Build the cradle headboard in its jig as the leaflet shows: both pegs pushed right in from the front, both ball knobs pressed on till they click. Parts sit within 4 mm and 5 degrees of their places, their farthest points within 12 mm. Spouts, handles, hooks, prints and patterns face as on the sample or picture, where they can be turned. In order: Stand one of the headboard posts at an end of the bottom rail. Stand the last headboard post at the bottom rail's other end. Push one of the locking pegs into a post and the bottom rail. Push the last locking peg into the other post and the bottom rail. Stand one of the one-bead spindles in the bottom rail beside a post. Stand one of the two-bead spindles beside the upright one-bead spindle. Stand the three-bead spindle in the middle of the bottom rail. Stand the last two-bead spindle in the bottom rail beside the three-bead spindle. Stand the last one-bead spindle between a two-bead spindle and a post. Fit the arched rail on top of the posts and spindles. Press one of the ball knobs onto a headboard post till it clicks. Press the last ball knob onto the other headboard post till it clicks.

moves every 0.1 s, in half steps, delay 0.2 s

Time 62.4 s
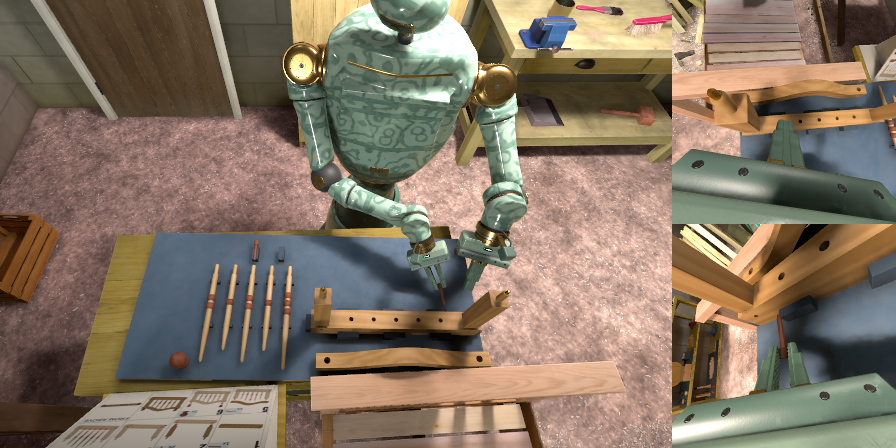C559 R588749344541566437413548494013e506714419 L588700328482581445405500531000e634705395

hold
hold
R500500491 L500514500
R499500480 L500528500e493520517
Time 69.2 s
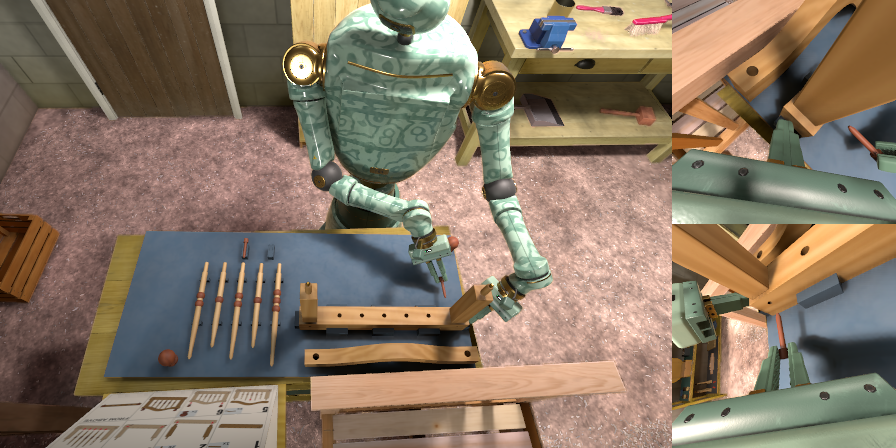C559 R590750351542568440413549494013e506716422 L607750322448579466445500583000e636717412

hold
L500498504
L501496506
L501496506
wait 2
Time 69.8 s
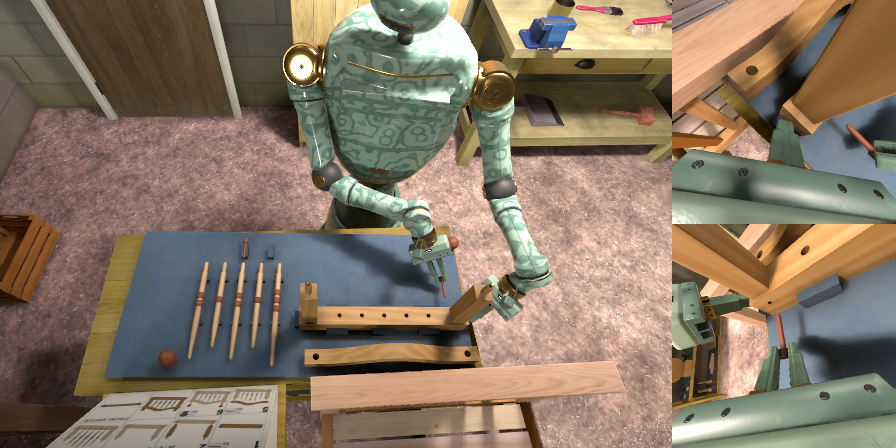C559 R590750351542568440413549494013e506716422 L607749323448579466445500583000e636718413

hold
R506496499502502495500 L509484500500496500500
R512492494505502488500 L521464501500490500500
R520492487506502481500 L524436503502482499500
R524496481506502477500 L522412507502476499500
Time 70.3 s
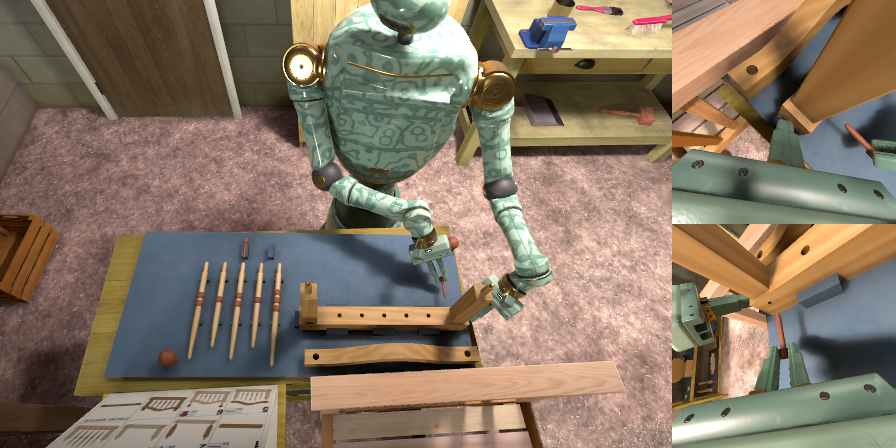C559 R591749350543568440414551496013e507716422 L608747323449579465443500582000e638717414

R518506482505502479500 L512398510502472499500e528484497
R510514485504502487500 L500394513504470498500e525480487
R503510492503500492500 L492392515503472496500e526474477
L486394516501472497500e527466470
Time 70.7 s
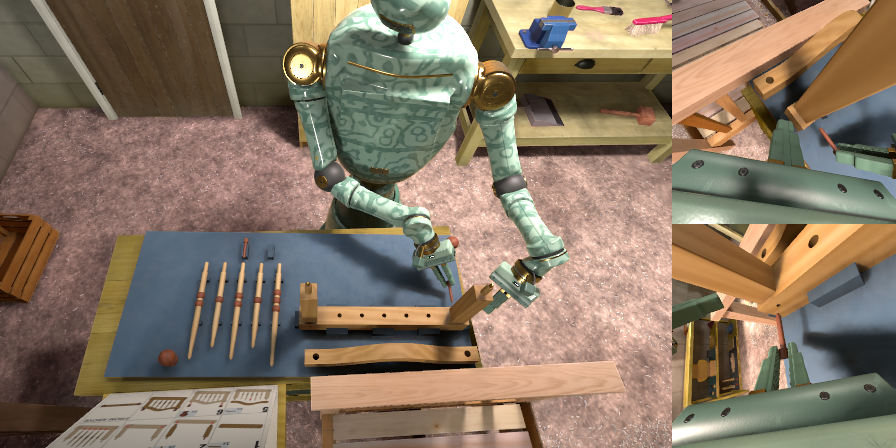C559 R595749347551563442422562499013e508715421 L612731325456580458430499572000e643715414

L478396514502472499500e526456459
L469398514502472499500e523446449
R500500500 L459408512502472499500e515440442
L452420512503476501500e505438441
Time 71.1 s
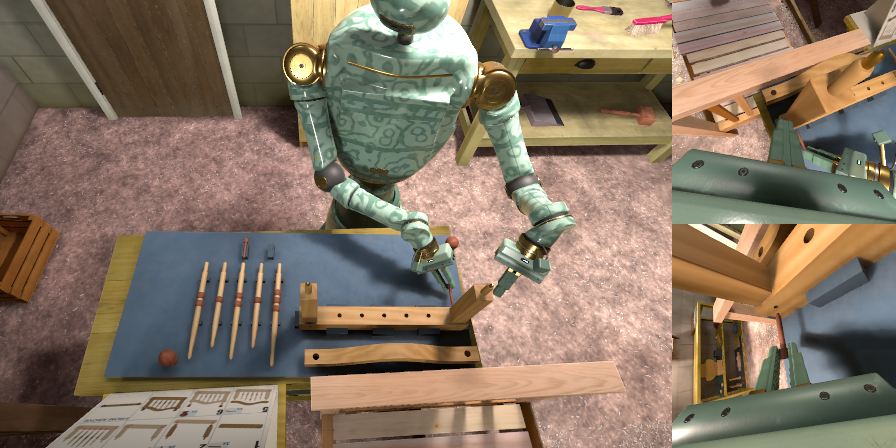C559 R595751346554562443424565500013e508714420 L609707328468581451416500555000e649707407

L459440508503482501500e499448451
L471460506500486500500e496462466
L486480503
hold
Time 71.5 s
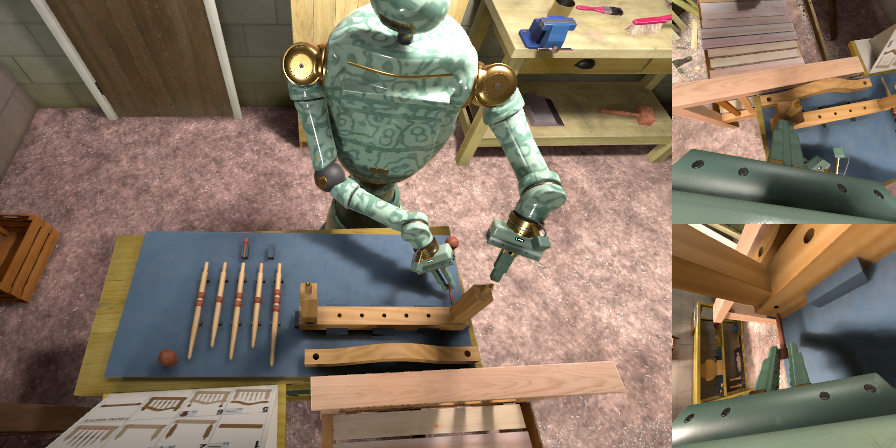C559 R595751346553562443424565500013e508714420 L600690330478582447408500538000e651694395

hold
hold
L498498501
hold
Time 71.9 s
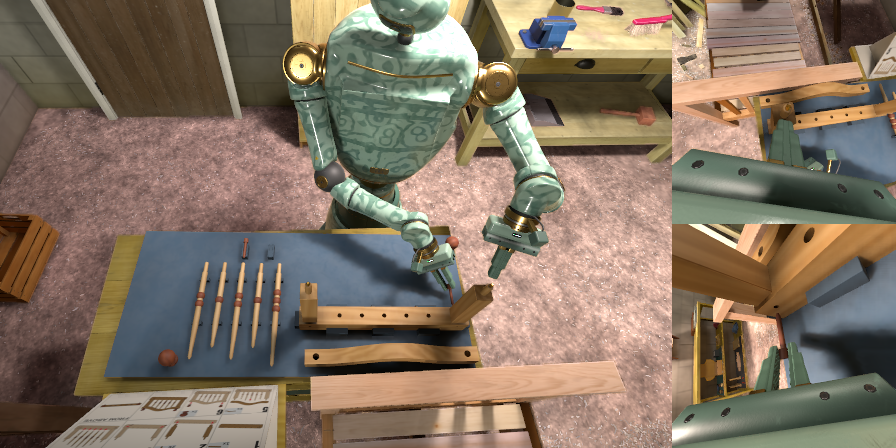C559 R595751346553562443424565500013e508714420 L598688331480582446407500536000e651692393

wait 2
R500498500 L500500500500500500540
R499498498503498501500
R499498498 L498504496
L494512489
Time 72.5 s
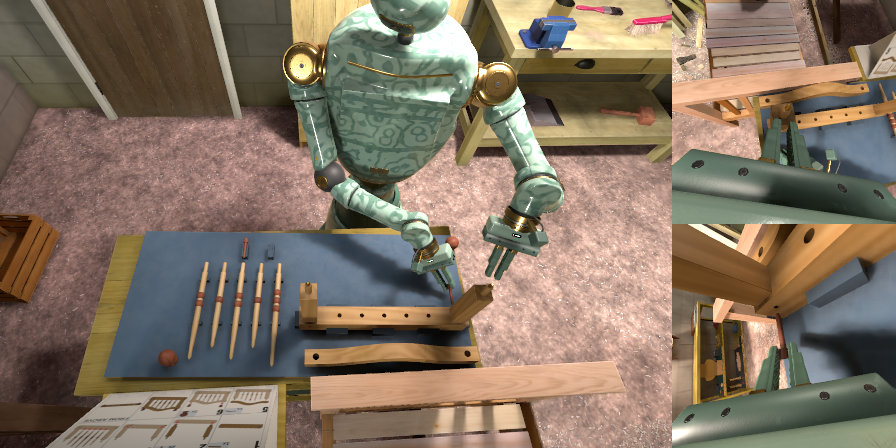C559 R595751345554562443424565500013e508714420 L598688330479582446407500536025e651692393

L492520480
L491524473
L489526474500500500500
L491524478
